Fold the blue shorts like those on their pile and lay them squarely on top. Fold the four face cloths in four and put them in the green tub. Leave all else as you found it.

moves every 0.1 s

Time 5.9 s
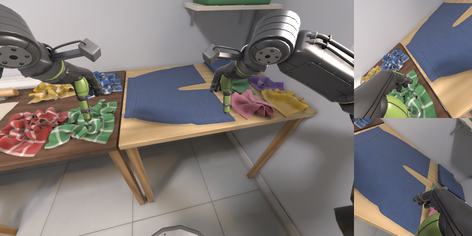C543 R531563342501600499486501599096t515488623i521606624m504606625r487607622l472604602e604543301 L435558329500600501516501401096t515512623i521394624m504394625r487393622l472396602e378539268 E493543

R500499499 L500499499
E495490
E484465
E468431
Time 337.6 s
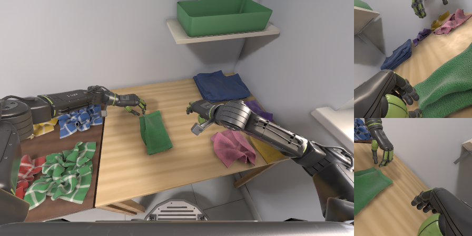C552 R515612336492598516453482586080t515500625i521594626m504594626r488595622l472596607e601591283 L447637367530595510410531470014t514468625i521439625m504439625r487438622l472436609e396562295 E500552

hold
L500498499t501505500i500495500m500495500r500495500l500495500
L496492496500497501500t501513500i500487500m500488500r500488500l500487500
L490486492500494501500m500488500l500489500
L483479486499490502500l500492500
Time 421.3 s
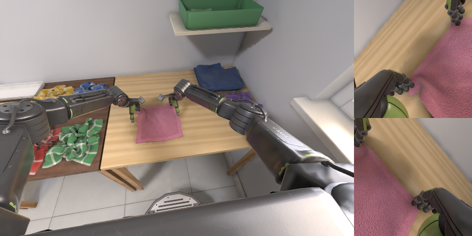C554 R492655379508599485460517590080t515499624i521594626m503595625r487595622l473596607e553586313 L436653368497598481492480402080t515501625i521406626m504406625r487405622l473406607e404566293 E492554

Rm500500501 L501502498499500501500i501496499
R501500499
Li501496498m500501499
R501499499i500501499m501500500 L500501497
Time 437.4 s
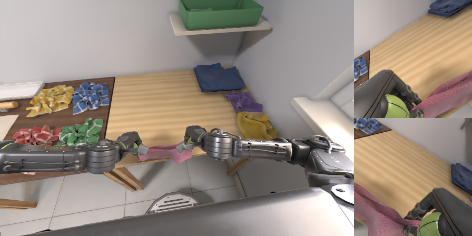C554 R508633312481598496479500598002t516534625i523551626m506551625r487547622l473549609e600594287 L459632306519598502510500401004t517470625i522450626m502451626r488453622l472451609e379566268 E492554

R504504477498499499500 L503505476498500501500
R503505479498499499500 L503506478498500501500
R503507483 L502507483
R502509489499500499500 L501509489498501500500
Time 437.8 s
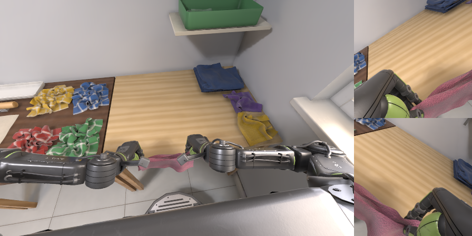C554 R510636303483598494479503598002t516534625i523551626m506550625r487547622l473549609e601596284 L460635298518598500510498401004t517470625i522450626m502451626r488453622l472451609e379571267 E492554

R501515494 L501514493
R500520497t503534485 L500519496
R501519499 L500519498e503507500
R501515501 L500516501
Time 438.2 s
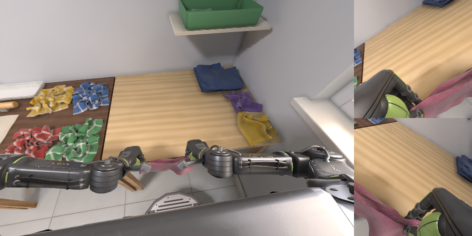C554 R510643302483598493479503598002t516534625i523551626m506551625r487547622l473549609e601598281 L460642296518598498510496401004t517470625i522450626m502451626r488453622l472451609e380574267 E492554

R500511507 L499511507
R498507514 L497508513
R497505521e496496511 L496505520
R497504523 L496504523
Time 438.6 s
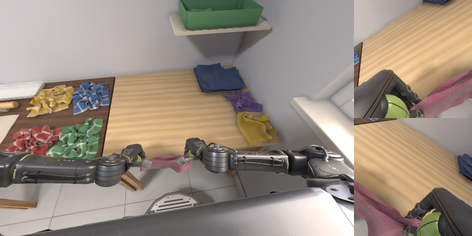C554 R509647308483598493479503598002t516534625i523551626m506551625r487547622l473549609e600598283 L459646302518598498510496401004t517470625i522450626m502451626r488453622l472451609e381574268 E492554

R498502522 L497503522
R498501521 L497502520
R498501520500500500500 L497501519e503494507
R498501520 L497501519e504493509
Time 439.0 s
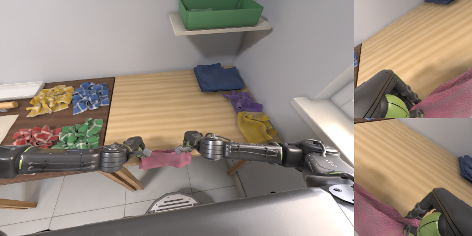C554 R508648316483598492479504598002t516534625i523551626m506551625r487547622l473549609e598597286 L458648311518598498510496401004t517470625i522450626m502451626r488453622l472451609e382572270 E492554

R498500520 L497501520499500500500
R498500520500499499500 L497501520
R498500521 L497500520
R497500521499500500500 L497501519
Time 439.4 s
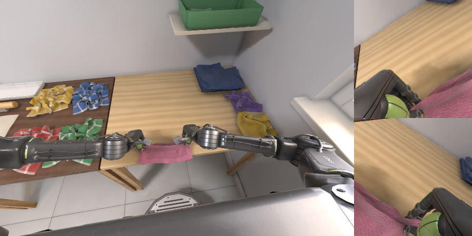C554 R506649325484598492478505597002t516534625i523551626m506551625r487547622l473549609e596596290 L457648320518598497510495401004t517470625i522450626m502451626r488453622l472451609e383570273 E492554

R497501520499500500500 L497501519499500501500
R498501519499500499500 L497502519
R498502520499500498500e491495512 L497503520498500502500
R497502520499500498500 L497503519498501502500
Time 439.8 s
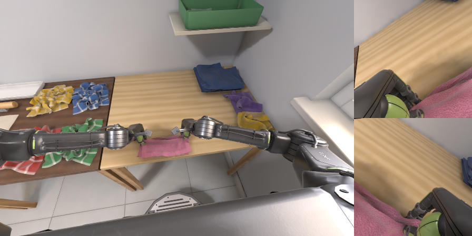C554 R505650333486598490478507597002t516534625i523551626m506551625r487547622l473549609e592595294 L455650328516598495510493401004t517470625i522450626m502451626r488453622l472451609e386569277 E492554

R498503520499499497500 L497503519498501502500e510493513
R498504518499499497500 L497504519498500502500
R498503515499500498500 L498504515498500502500
R499502511499500499500 L498503510
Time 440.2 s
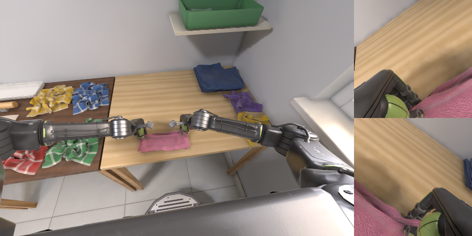C554 R504652341490599488478510597002t516534625i523551626m506551625r487547622l473549609e587594297 L454651336514599491509490401004t517470625i522450625m502451626r488453622l472451609e390567281 E492554

R500500506 L499501505
R500499502
L499499499
hold
Rt503533486m499491496l499501500 Lt502466487i497518492
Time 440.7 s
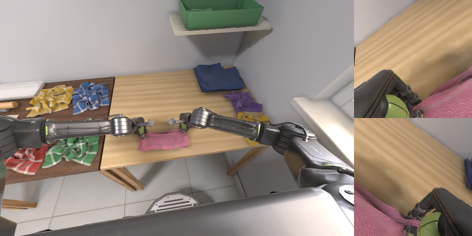C554 R504653342490599487478510597002t516534625i523551626m506551625r487547622l473549609e587594298 L454652337514599491509490401004t517470625i522450625m502451626r488453622l472451609e390567282 E492554

R501499502t501521492i497492497m499500499r500508501l498506501 L499500501t500477493i498507497m502502498r499494501l498493501
R500498503501500500500t499498499i499512501m499514501r499521501l497521502 L499499502500500501500t499499499i500485502m501485500r499478501l497483502
R500498504t499482499i500524500m500525500r500532501l499528501 L499498503501500501500t498513499i500476501m501476500r499467501l500471500
R500498504501500499500t499477500i499526499m500522500r500521499 L498499503t498517499i500473500m501476499r500478499
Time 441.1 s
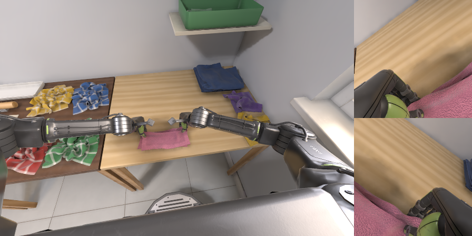C554 R504653344490599488478510597015t515532624i522561627m504563626r486566623l470567611e586594298 L453652338513599492509490401016t516471625i521440628m503439626r486434623l470435611e391567282 E492554

R499497503501500500500t500480500i499520498m500512499r502509498l502511499 L499499503501500500500t498517500i499479498m502485499r502491498
R499497502501500500500t500492500i499509499m500508499r501504498l502507498 L500498503t500507500i500488498m501490499r501495498l502493499
R499498503501500500500t500499500i500502500 L501497503501500500500i500496499m501495500
R499498503501500500500m500504500r500504500 L501497503m500497500r500496500
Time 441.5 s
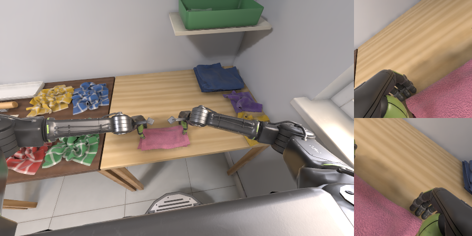C554 R503652345491599489478509597051t515513624i521580625m504578625r488578621l472580609e586594299 L453651340513599493509491401051t515486625i521420625m504421625r488421621l473419610e391567283 E492554

R500498503501500500500 L500498503501500501500
R500497503501500500500 L500498503
R499497503501500500500 L500498503501500500500
R499497503502500500500 L500497503501500500500
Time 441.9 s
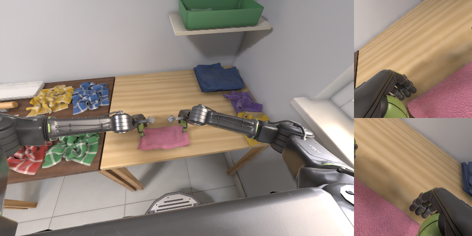C554 R503651347491599490478507597051t515514625i521580626m504580625r488580621l472582609e585593299 L453651342512599494509493401051t515486625i521420625m504420625r488420621l473418610e392567283 E492554

R499498503 L500498503
R500498503 L500498503501500501500
R500498503501501500500 L500498503
R500498503 L500497503501499500500
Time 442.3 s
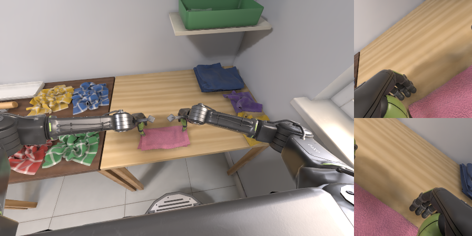C554 R503651349491599492479506598051t515514625i521580626m504580625r488580621l472582609e585593300 L453650343511599495509494401051t515486625i521420625m504420625r488420621l473418610e392567284 E492554

hold
L499499499501500500500
hold
L500499499
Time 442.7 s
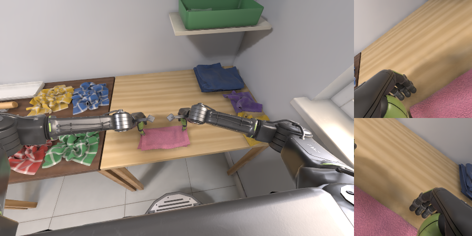C554 R503651349491599493479505598051t515514625i521580626m504580625r488580621l472582609e584593300 L452650344511599496510495401051t515486625i521420625m504420625r488420621l473418610e392567283 E492554

R500498500
R499496504502500500500 L500496504501500500500
R499493508503500500500 L499493508503500500500
R499489508503500501500 L499489508504500501500
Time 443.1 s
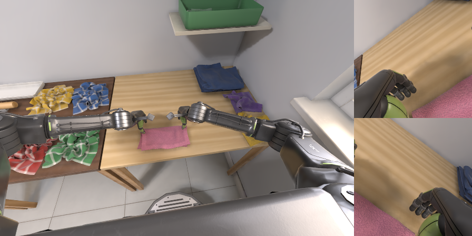C554 R502649352490599495479503598051t515514625i521580626m504580625r488580621l472582609e584593300 L452648346511599499510497401051t515486625i521420625m504420625r488420621l473418610e392567284 E492554

R500486506504500501500 L498486506504499501500e499494501
R502483503 L497483503503499500500e497491500
R504481501502500500500 L496482500502500500500e494489498
R507480500502500500500 L494480498502500500500
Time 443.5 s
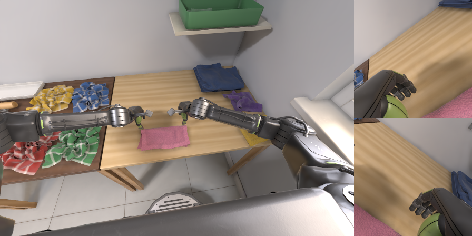C554 R503642354490599499479499598051t515514625i521580626m504580625r488580621l472582609e585591301 L451641348510599503511502401051t515486625i521420625m504420625r488420621l473418610e390563283 E492554

R509479500502501500500e510489502 L492479497
R508481499 L492481498501500500500
R506486499501500500500 L494487498
R503492500 L497492498
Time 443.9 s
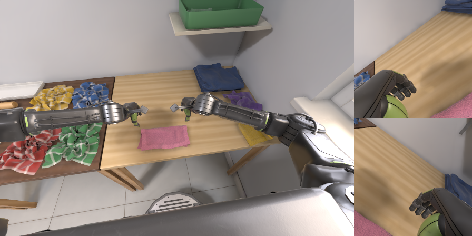C554 R506635354489599501480496598051t515514625i521580626m504580625r488580621l472582609e589587302 L448634347510599504511503401051t515486625i521420625m504420625r488420621l473418610e387559280 E492554

hold
hold
hold
R499498497500497500500t500489500i500511500m500511500r500512500l500508500 L497497498501501501500
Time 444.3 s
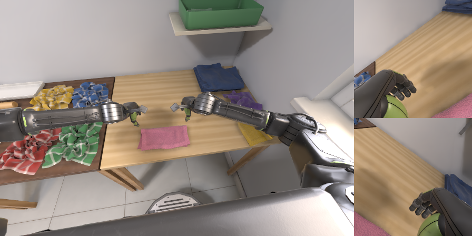C554 R506635354489599501479497598051t515514625i521580626m504580625r488580622l472582609e589587302 L447634347510599504510503401051t515486625i521420625m504420625r488420621l473418610e386558280 E492554

R496496495500493500500t500485500i500515500m500515500r500515500l500512499 L494494496
R493495493501488500500 L490491494501502501500
R491495492501485499500l500506498 L488489492501503502500
R491495492501484499500 L487488492500503502500
